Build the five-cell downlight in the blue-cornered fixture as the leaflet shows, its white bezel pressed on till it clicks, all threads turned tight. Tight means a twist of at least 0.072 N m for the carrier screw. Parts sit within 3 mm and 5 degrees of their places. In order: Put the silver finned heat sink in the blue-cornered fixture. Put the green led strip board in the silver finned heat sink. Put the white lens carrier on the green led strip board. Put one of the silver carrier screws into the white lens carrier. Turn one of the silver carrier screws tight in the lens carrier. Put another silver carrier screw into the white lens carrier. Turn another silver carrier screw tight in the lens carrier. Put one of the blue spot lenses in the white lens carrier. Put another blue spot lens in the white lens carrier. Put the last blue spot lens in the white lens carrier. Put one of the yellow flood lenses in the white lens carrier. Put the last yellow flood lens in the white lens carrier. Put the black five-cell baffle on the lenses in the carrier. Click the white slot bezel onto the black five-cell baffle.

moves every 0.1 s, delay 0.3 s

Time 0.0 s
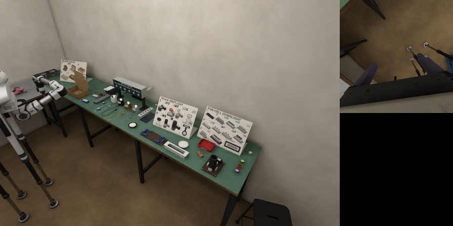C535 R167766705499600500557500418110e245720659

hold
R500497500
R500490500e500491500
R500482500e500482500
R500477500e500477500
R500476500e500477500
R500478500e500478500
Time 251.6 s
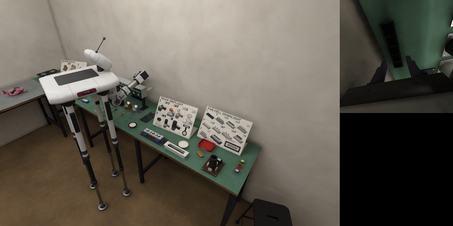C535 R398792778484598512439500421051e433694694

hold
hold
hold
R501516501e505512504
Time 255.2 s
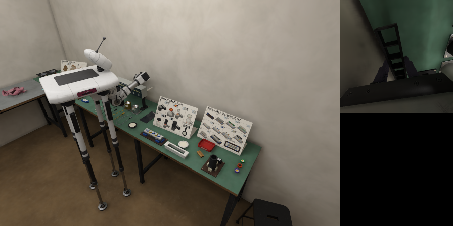C535 R399790778485598513439501421041e440702691

R500472499499500499500e503499495
R501474498e502497496
R502474497e503497494
R502474496e505500493
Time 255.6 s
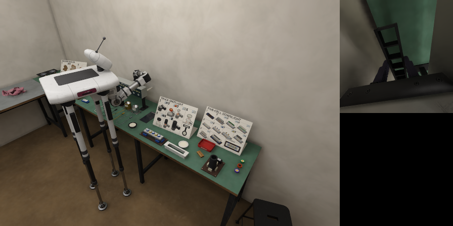C535 R399778778485598513439501421041e443702688

R503475495500499499500e504498493
R504475494e505498492
R506473492500500500500e506500491
R509468488500501500500e507497487
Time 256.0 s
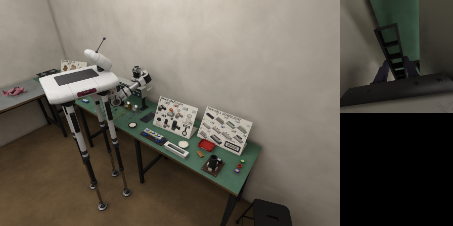C535 R400766776486598513439502421041e444701686

R513464483e510499483
R516462478500501500500e512496477
R520464473500501501500e514499474
R522469466e517504469
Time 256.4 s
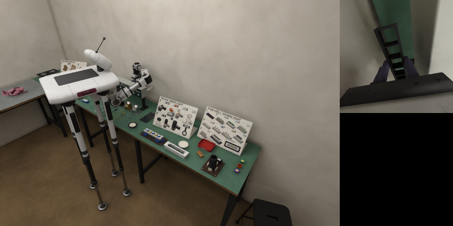C535 R404753772487598513439503421041e448700680

R523476460500499501500e517503463
R524482456500498501500e516500457
R523488452499497501500e515502454
R522494450499496501500
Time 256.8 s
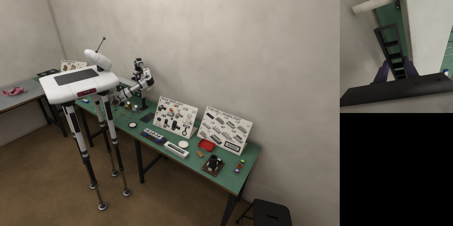C535 R413739759486598514438503421041e454700666

R520498451499495501500
R517500458499495501500e506505459
R513502468e501498467
R507502482499498500500e500498482
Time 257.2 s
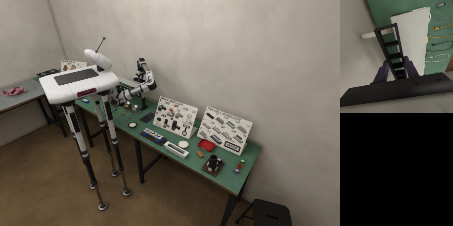C535 R423734738485598514442503419041e460702645

hold
hold
hold
hold
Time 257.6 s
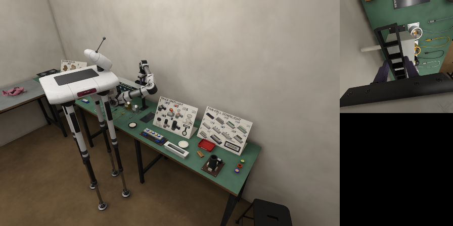C535 R427734727484598513446502416041e461702636

hold
B497498498
B489492491
B476484481
B465476471
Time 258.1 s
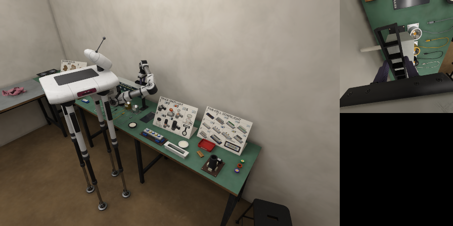C535 R427735727484598512446501416041e461702636

B456470464
B452468461
B451468461
B454470463
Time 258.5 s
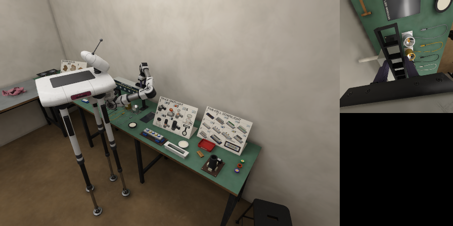C535 R431734703485598513439502421041e457702610

B460473468
B470480475
B482488485
hold
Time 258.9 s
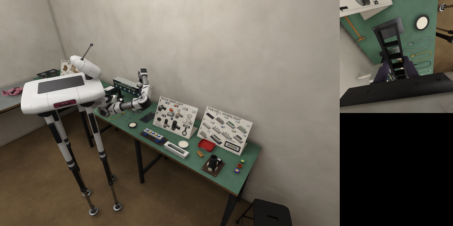C535 R433734668487598515431502428041e449702573

hold
hold
hold
hold
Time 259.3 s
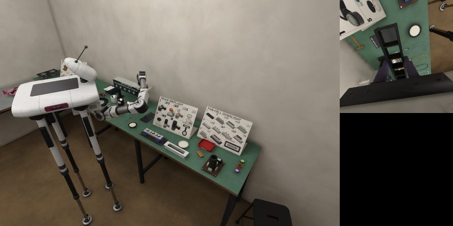C535 R433734660487598516429502430041e446702564

hold
hold
R505501479500499500500
R509501457500497500500
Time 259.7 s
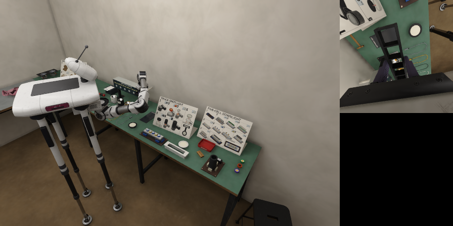C535 R433734660487598515429502430041e446702565

R512502445500496501500
R512504445499496501500
R513506445499497501500e476503449
R513507445499497500500e472501450
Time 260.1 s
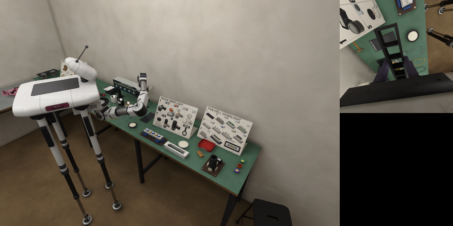C535 R436735645486598516431502427041e444707551

R513509444499497500500e469501453
R513512446499497500500e468503457
R512519448499497500500e466504460
R511526452499497500500e467506465
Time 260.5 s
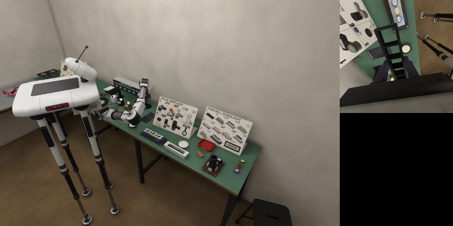C535 R442738622486598514435502424041e432709529

R509535460e473514472
R508544469500498500500
R505551479
R503553485499499500500
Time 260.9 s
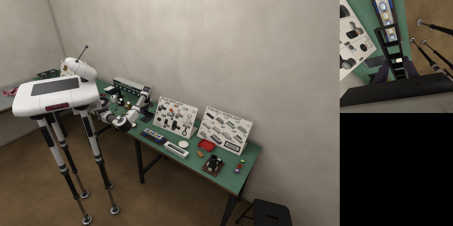C535 R447749601485598513438501422041e419713514

R502553489
R502550491
R501540494
R500528496
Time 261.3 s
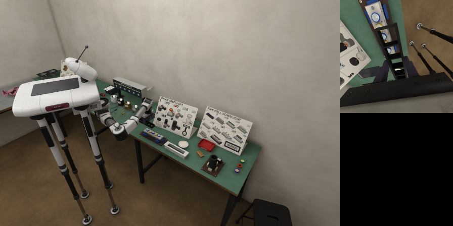C535 R448772594484598512439500421041e414727508

R501518498
R501511499
R500505499
hold
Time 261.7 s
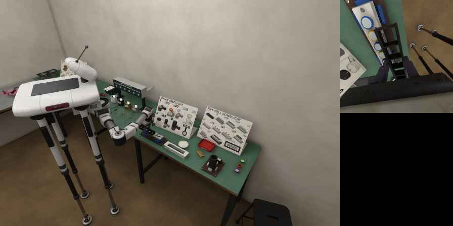C535 R449786592485598512439500421041e412734507

R500500500
R500500501500499500500
hold
hold
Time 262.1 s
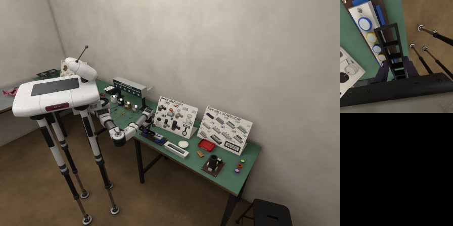C535 R449787592485598512439501421041e412734507

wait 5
R511503505
R523506509
R527508510
R525508509500500499500
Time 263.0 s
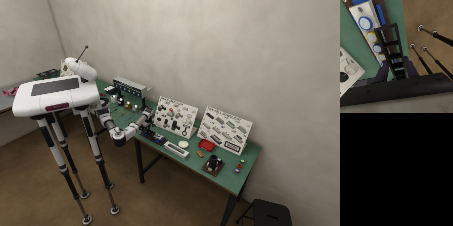C535 R449787592485598512440501420041e413735508

R519508507
R513508505
R507508502
R502507501
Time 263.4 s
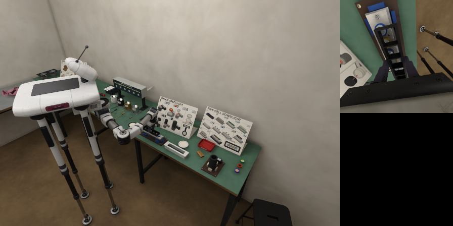C535 R460790597485598512440501420041e420736514

R500506500
R500507500
R500507500
R500507500
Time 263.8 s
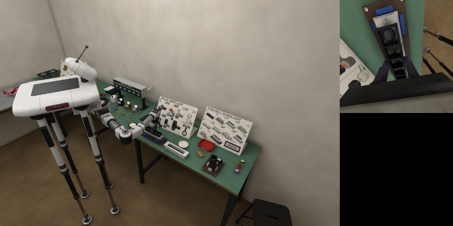C535 R463794597485598512440501420041e422737515

hold
hold
R500503499499500500513
hold
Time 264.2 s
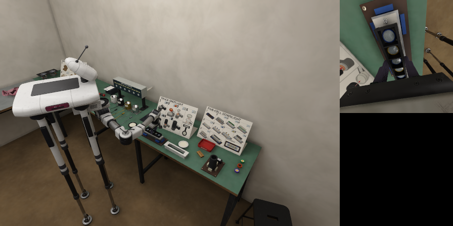C535 R463796598485598513440501420041e421739514

hold
hold
hold
hold
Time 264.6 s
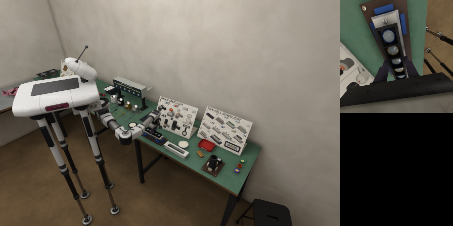C535 R463797597485598513440501420054e421739514

R500498500
R500490500
R502481499500500500523
R510477491500500499500
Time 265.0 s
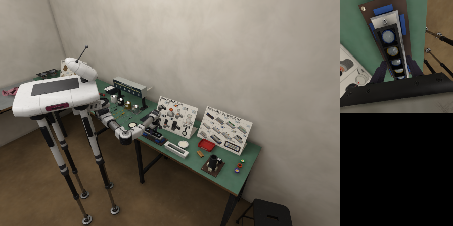C535 R463797597485598512440501420054e421739514

R520478482499499498500
R530486472498499497500
R537495467497500496500
R539500465497500496500
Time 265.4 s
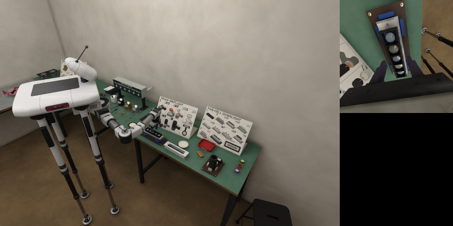C535 R467788593486598512440501420061e421733514

R539501464497500496500
R539502464497500496500
R539502463496501496500
R539503463496501496500
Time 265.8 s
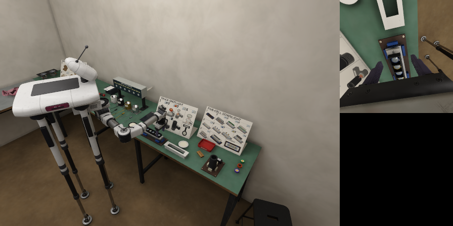C535 R483787579492599508440502420077e421731513

R538503464496501496500
R533503468497501497500
R527504474497502497500
R519504481
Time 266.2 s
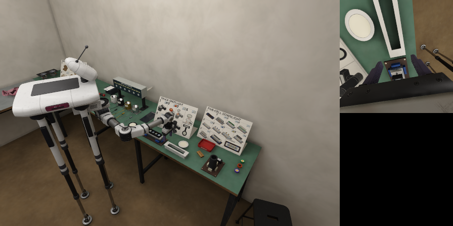C535 R500788563497600503440501420077e423730516

R512502488498501498500
R506501494
hold
hold
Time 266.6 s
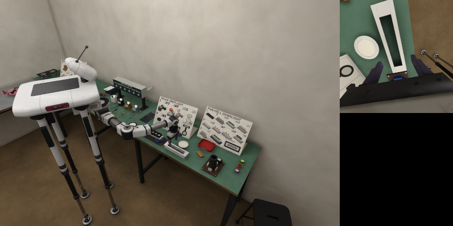C535 R509789554499600500438500422077e426730518

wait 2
R503516502500499500500
R505531503
R504533503
R501526501
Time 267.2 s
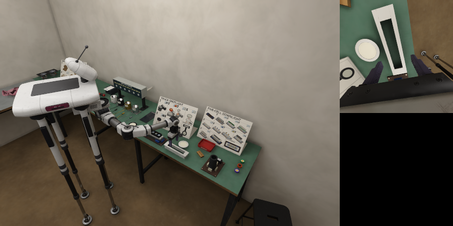C535 R509790554500600500438500422077e426731519

R500519500
R500514500
R500508500
hold
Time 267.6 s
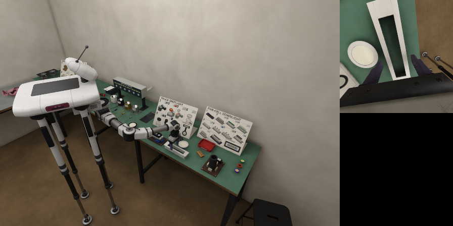C535 R511803555500600500438500421077e427736520

hold
R500499500500500500460
R500500500500500500460
R500500500500500500460
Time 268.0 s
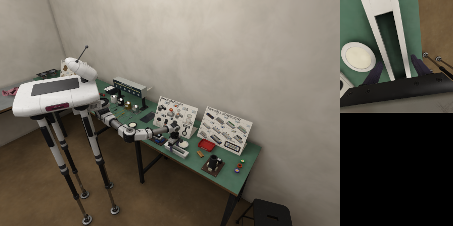C535 R511805555500600500438500421077e427737520

hold
R500500500500500500460
R500500500500500500490
R500500500500500500490
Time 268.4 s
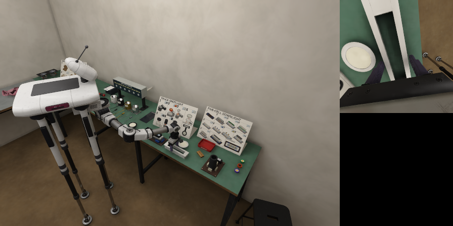C535 R511805555500600500438500421059e427737520

R500500500500500500490
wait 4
R500494500
R499486501
R495472504e497490496
R490460508501499501500
R483455515501498502500
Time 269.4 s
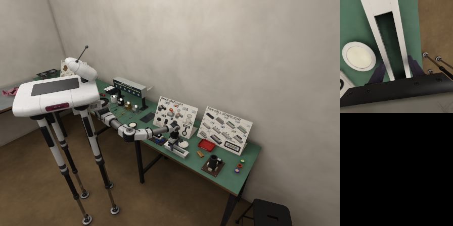C535 R510803555500600500438500421058e427736520

R477459523
R470472531500499501500
R465484537500499501500
R463493539
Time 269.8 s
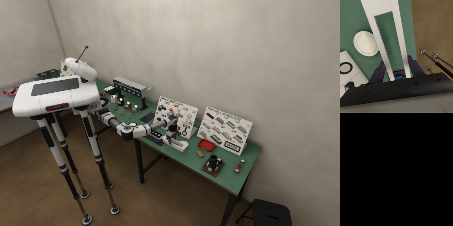C535 R504785561499600500440500420058e425728517

R462497540500499500500
R461499540
R460500540500500500500
R460500540500501500500e504501503
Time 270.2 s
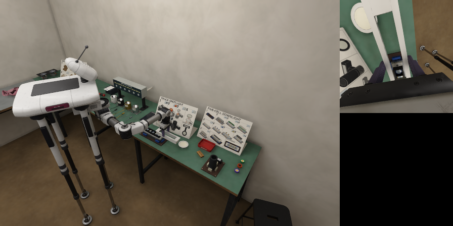C535 R488781577499600500441499419058e422725515

R461500539e507501506
R465501535500501500500e510500510
R471502528
R480502520
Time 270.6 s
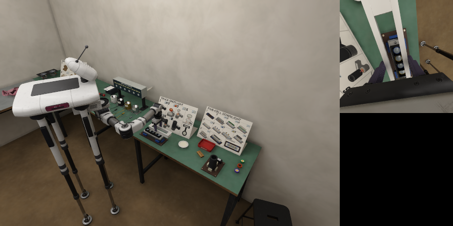C535 R471780594500600499440499420058e424725517

R487502512500500501500
R494501506
hold
hold
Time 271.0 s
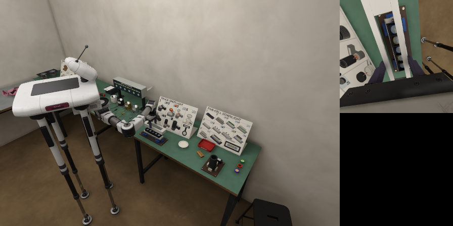C535 R461781603499600499440499420058e427724520

hold
hold
R496505496
R493510492499499500500
R493512492
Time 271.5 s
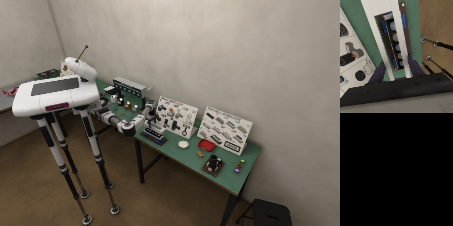C535 R461781604499600499440498420058e428724520

R496512495
R498513498
R499513500
R500512500
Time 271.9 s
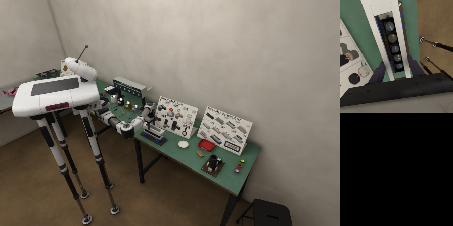C535 R458786601499600498440498420058e425727518

R500510500
R500506500
hold
hold
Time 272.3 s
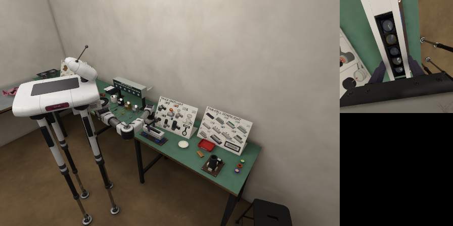C535 R458791601499600498440498420058e425729518

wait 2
R501501500
R501503500
R501505500
R500506500
R500507500
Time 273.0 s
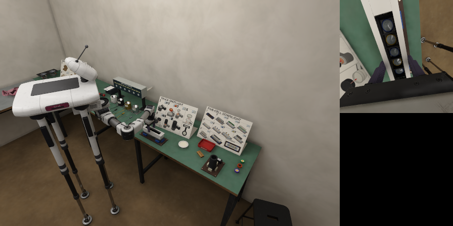C535 R458792601499600498440498420058e425730518

R500507500
hold
hold
hold
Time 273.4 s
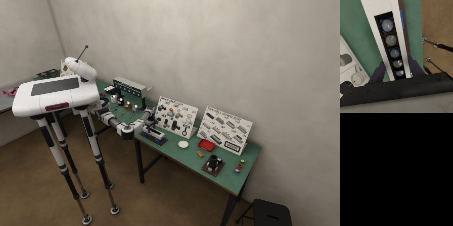C535 R459795601499600498440498420058e425731518

R500504500
R500506500
R500508500
R500509500
R500511500
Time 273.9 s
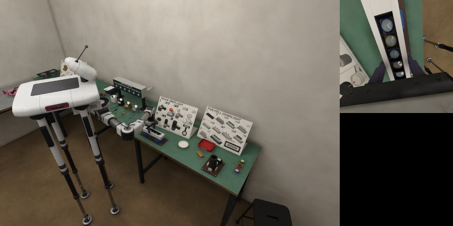C535 R459795601500600499440499420058e425731517

R500512500
R500512501
R500513501
hold
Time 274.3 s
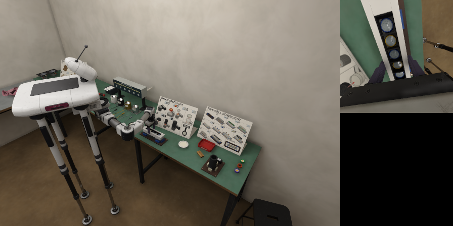C535 R458796600499600498440498420059e425731518

hold
hold
R500505501
R500500501
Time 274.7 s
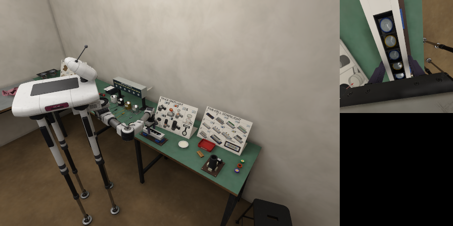C535 R458797600500600498440498420058e425732518

R500498501
R500496501
hold
hold
hold
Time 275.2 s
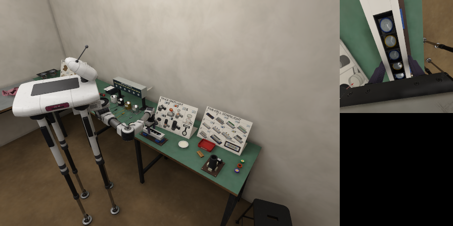C535 R458797601499600498440498420058e425731518

R500497500500499499500
hold
hold
R501498500
R501499500
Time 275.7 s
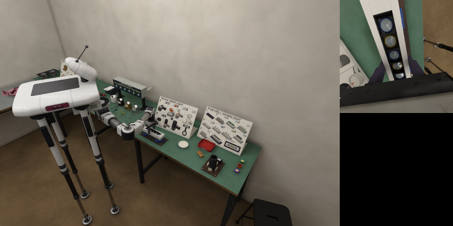C535 R458797601499600498441498420058e425731518

R500500500
R500501500500500500517
hold
R500500500
hold
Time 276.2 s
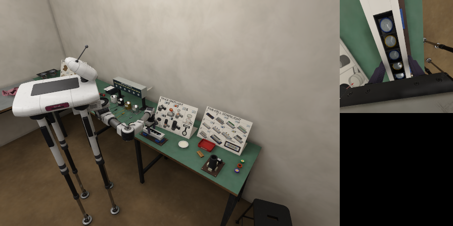C535 R458797601499600498440498420058e425731518

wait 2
R500499500
R500489500
R500478500
R499472499e498490498
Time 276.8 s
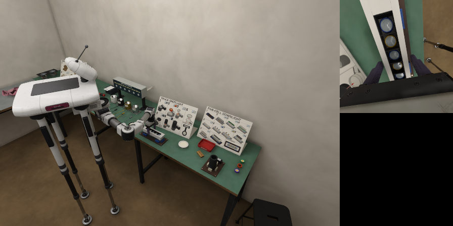C535 R459797601499600498440498420075e425731518

R498471498
R494470493
R491468488
R486468482
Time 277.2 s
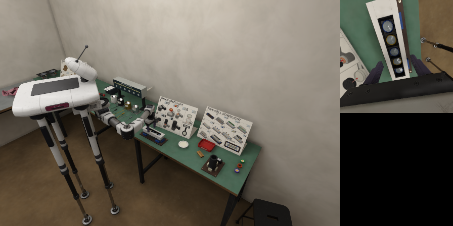C535 R458787600499600498440498420075e425727517

R483469478
R482470476
R483473478
R489483486
